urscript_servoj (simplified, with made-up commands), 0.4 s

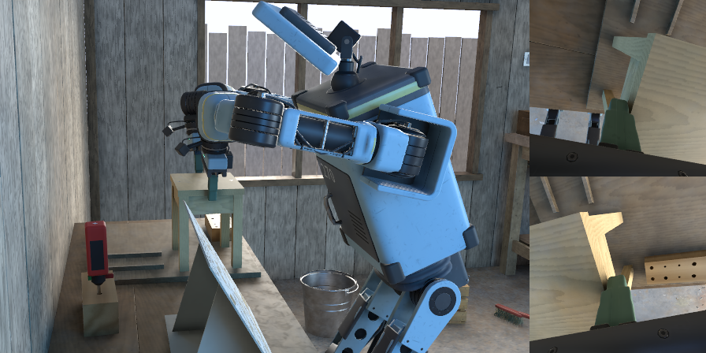R joints 123 67 -94 119 -76 84 -129, 417 -278 1018, -1 20 -98, 2 -98 -20, 0. L joints 125 12 -96 103 101 -73 90, 412 -54 1018, 1 -20 -98, 2 -98 20, 0. Torso joints 442. Base. Camera 637 1517 1405, -22 -95 -21, -98 22 2
right: servoj([2.1433, 1.1645, -1.6433, 2.0803, -1.3267, 1.4628, -2.2504])
right: rq_move(255)
left: servoj([2.1862, 0.2127, -1.6791, 1.7939, 1.7637, -1.2660, 1.5769])
left: rq_move(255)
set_torso([0.442])
set_base([0.000, 0.000, 0.0000])

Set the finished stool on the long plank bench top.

right: servoj([2.1606, 1.1457, -1.6634, 2.0860, -1.3072, 1.4290, -2.2266])
left: servoj([2.1766, 0.1929, -1.6674, 1.7689, 1.7626, -1.2484, 1.5766])
